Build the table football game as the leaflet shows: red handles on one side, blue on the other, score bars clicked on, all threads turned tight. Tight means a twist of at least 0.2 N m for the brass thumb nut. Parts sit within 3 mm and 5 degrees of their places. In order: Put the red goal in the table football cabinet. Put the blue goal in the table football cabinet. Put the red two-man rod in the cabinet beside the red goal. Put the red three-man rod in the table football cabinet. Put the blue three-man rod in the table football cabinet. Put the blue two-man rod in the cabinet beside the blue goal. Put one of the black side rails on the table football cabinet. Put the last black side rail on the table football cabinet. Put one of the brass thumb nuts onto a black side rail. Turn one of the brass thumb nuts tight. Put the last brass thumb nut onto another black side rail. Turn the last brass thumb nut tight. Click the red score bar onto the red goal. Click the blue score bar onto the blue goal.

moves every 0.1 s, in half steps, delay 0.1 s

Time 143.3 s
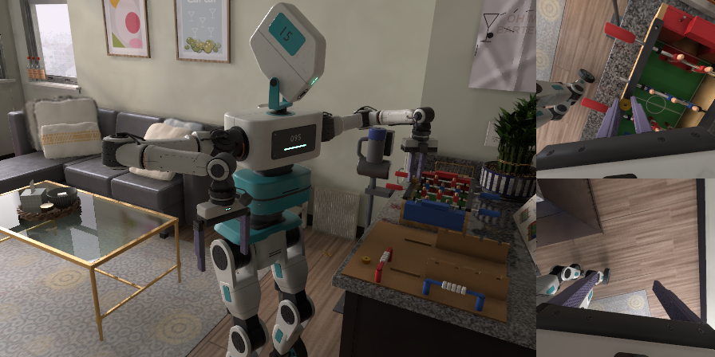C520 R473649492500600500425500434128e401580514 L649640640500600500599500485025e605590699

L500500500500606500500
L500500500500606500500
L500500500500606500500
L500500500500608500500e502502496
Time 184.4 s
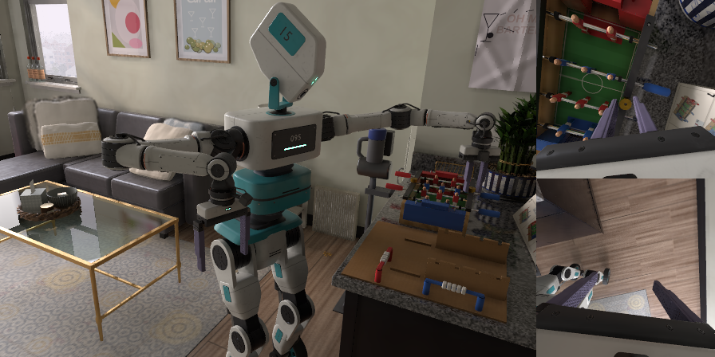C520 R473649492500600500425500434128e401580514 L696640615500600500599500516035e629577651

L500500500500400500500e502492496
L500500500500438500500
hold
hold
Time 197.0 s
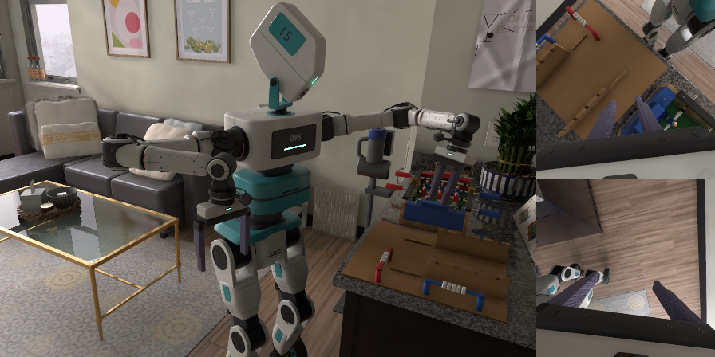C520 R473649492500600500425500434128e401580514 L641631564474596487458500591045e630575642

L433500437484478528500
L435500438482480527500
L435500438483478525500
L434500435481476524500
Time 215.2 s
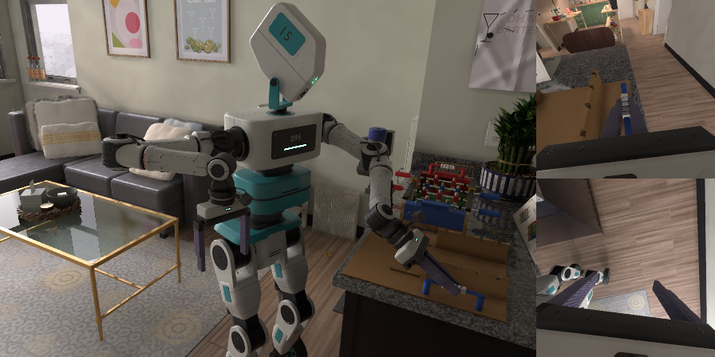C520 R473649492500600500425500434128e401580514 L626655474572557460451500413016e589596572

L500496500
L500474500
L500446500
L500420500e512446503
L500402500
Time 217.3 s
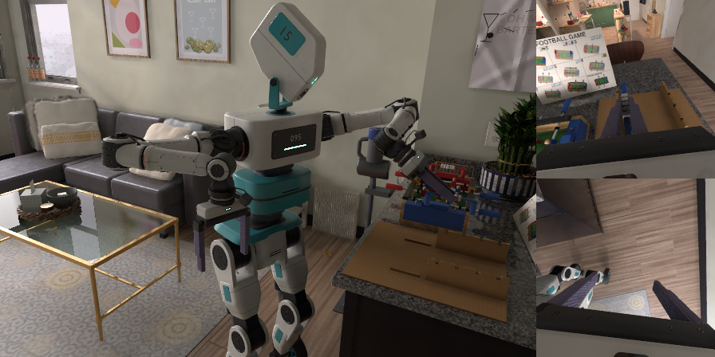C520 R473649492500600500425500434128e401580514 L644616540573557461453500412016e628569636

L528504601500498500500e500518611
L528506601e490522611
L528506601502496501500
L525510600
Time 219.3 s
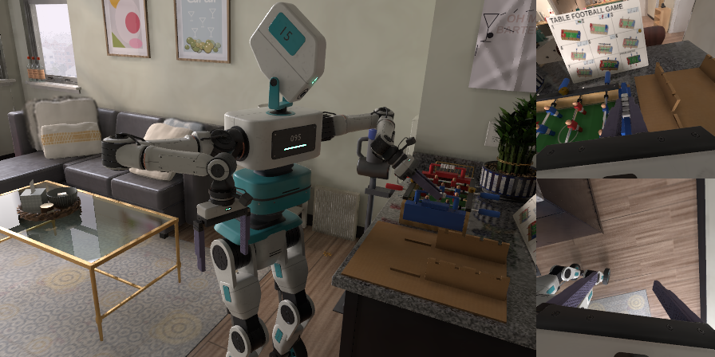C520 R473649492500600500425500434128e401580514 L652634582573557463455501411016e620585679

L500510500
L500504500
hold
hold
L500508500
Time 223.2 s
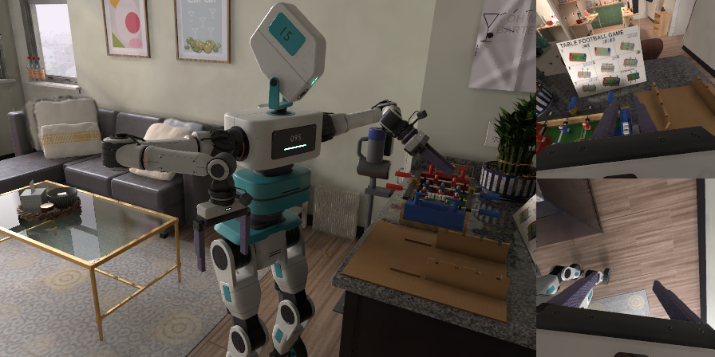C520 R473649492500600500425500434128e401580514 L656609576573557464455501411035e622577674

hold
hold
hold
hold
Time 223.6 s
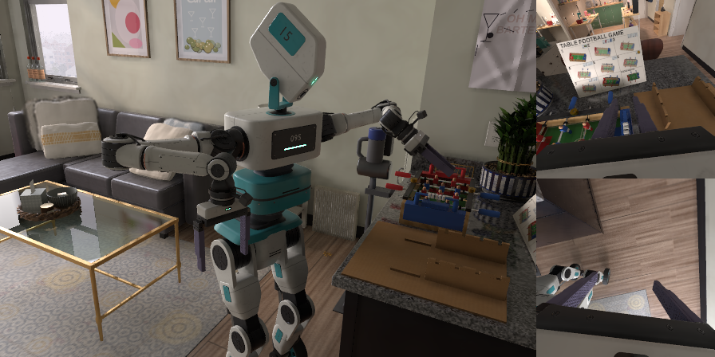C520 R473649492500600500425500434128e401580514 L656609576573557464455501411035e622577674

done
